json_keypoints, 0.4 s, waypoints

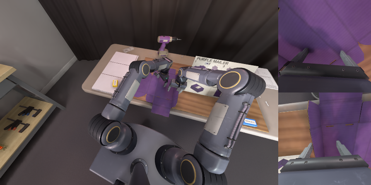R 551 -71 80, 0 2 -100, -11 99 2, 79. L 654 59 27, 0 0 -100, 69 72 0, 110. Base. Camera 34 25 762, 49 21 -85, 39 -92 0
{"right": {"points": [551.2, -73.6, 200.2, 556.2, -120.2, 79.1, 545.4, -21.3, 81.4]}, "left": {"points": [653.4, 58.7, 146.8, 698.6, 105.2, 26.9, 608.7, 11.8, 26.8]}, "base": [0.0, 0.0, 0.000]}

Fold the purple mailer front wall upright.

{"right": {"points": [550.7, -79.0, 179.0, 552.4, -92.4, 58.4, 548.3, -56.4, 59.8]}, "left": {"points": [652.4, 58.0, 137.0, 697.1, 104.7, 16.9, 607.8, 10.4, 17.2]}, "base": [0.0, 0.1, 0.001]}
